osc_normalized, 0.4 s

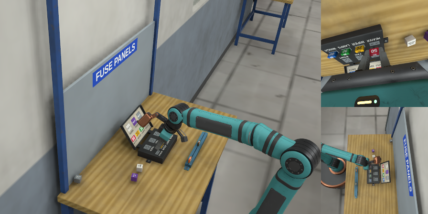R 464 -322 943, 31 -15 -94, 42 91 0, 26. Camera 617 1121 2108, -8 -83 -55, -100 4 9

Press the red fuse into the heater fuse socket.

[0.000, 0.004, -0.008, 0.000, 0.000, 0.000, 1.00]
